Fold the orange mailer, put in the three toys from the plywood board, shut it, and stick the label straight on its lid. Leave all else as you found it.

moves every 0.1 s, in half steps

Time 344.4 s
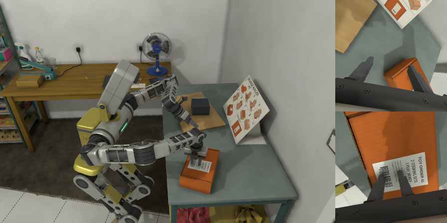C536 R535762492506599510595498468030e474696444 L534740545565576504544467417080e502708614

hold
hold
hold
L504502498
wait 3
R499486499
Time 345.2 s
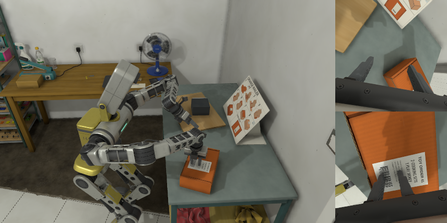C536 R535762492506599510595498468030e474696444 L535740545565576504544467417080e502708614

R494460497499496501517
R470444497494486497500
R445448495490474496530
R433454492489470495500
R430456492489468495517e457452473
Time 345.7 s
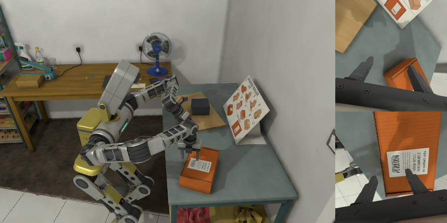C536 R525751490507600504598494483065e468688439 L535740545565576504544467417080e502708614

R429454494489468495500
R429454494487468496518
R430454492487468496500
R436458492489470495500
R460474496494482497500
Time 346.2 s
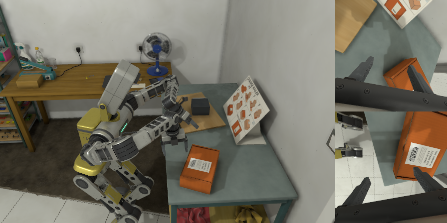C536 R508739488512599497599488511100e456677433 L535740545565576504544467417080e502708614

R487492499
R500500500
hold
hold
hold
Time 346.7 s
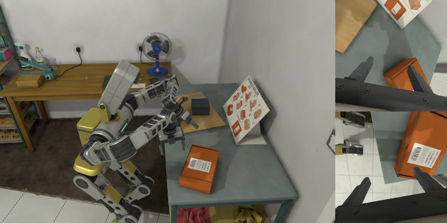C536 R504737488513599496598488517100e455677432 L535740545565576504544467417080e502708614

hold
hold
hold
hold
hold
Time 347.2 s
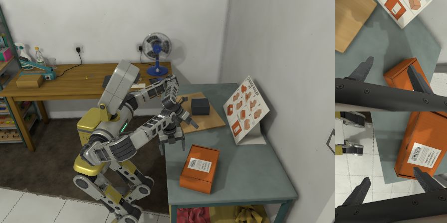C536 R504737488513599496598488516100e455677432 L535740545565576504544467417080e502708614

done
